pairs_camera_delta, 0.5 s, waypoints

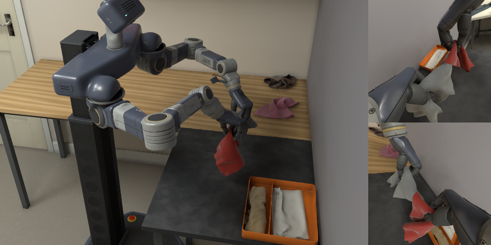R 174 48 1588, 6 81 58, 96 -21 20, 0, tips 15 40 125, 22 51 126, 5 50 126, -12 47 122, -28 49 110. L 218 2 1724, -12 93 35, -68 -34 65, 0, tips 14 -39 125, 21 -50 126, 5 -49 126, -12 -47 122, -28 -49 109. Base. Camera 1129, -1 -84 -54

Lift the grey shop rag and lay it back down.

R: position x=-1 y=+17 z=+4 rotation rx=-3.4 ry=-0.8 rz=-1.5 thumb thumb_x=+3 thumb_y=+27 thumb_z=-11 index index_x=-2 index_y=-17 index_z=-6 middle middle_x=+0 middle_y=-7 middle_z=-4 ring ring_x=+0 ring_y=+0 ring_z=+0 little little_x=+0 little_y=+0 little_z=+0 | L: position x=+0 y=-7 z=-2 rotation rx=+7.6 ry=+7.1 rz=-5.7 thumb thumb_x=+5 thumb_y=-29 thumb_z=-13 index index_x=-1 index_y=+18 index_z=-8 middle middle_x=+0 middle_y=+8 middle_z=-4 ring ring_x=+0 ring_y=+0 ring_z=+0 little little_x=+0 little_y=+0 little_z=+0 | base forward=+0 left=+0 turn_left=+0.0
